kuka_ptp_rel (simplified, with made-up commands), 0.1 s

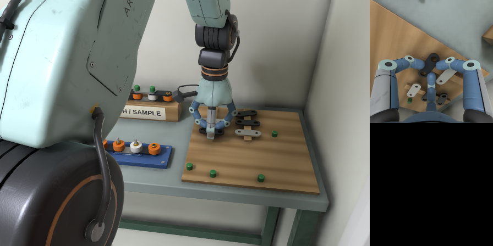R joints 14 36 102 2 37 -15, 466 -121 865, -4 0 -100, 100 0 -4, 24, tips 0 -24 132, 16 10 133, -15 9 133. Torso joints 285. Base. Camera -169 -153 1326, 81 13 -57, 15 -99 -1

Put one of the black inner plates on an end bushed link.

PTP_REL {A1 -0.11, A2 -0.62, A3 0.33, A4 -0.03, A5 0.27, A6 0.14}
GRIP(7.5)
SET_index({index_x 0.0, index_y -0.9, index_z -1.0})
SET_middle({middle_x 0.0, middle_y -0.8, middle_z -1.0})
